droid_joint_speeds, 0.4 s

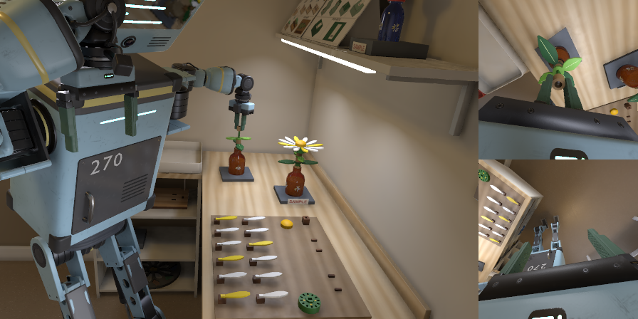R joints 129 46 -65 118 128 -116 85, 303 -206 519, 0 0 -100, 0 -100 0, 110. L joints 99 132 -94 68 97 -84 24, -65 807 246, -1 -1 -100, 100 -3 -1, 23. Torso joints 485. Base. Camera 828 -592 733, -50 79 -36, 83 56 7

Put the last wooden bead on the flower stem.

[0.00, 0.00, 0.00, 0.00, 0.00, 0.00, 0.00, 0.00, 0.12, -0.02, -0.21, -0.02, -0.03, 0.14, 0.00, 0.89, 0.000, 0.000, 0.000, 0.000]
